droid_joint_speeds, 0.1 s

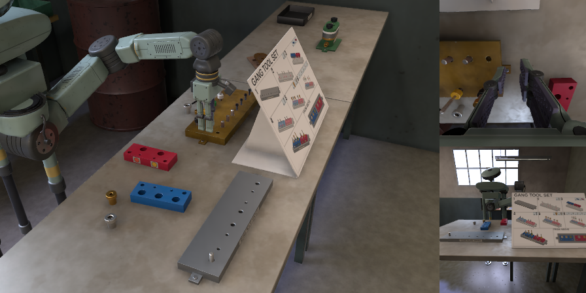R joints -92 106 75 96 72 103 -8, 595 331 89, 0 -1 -100, 1 -100 1, 24. Torso joints 568. Base. Camera 1107 -669 767, -35 75 -56, 91 42 -1

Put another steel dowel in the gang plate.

[0.06, -0.03, 0.13, -0.65, 0.20, 0.06, 0.64, 0.80, 0.000, 0.000, 0.000, 0.00]
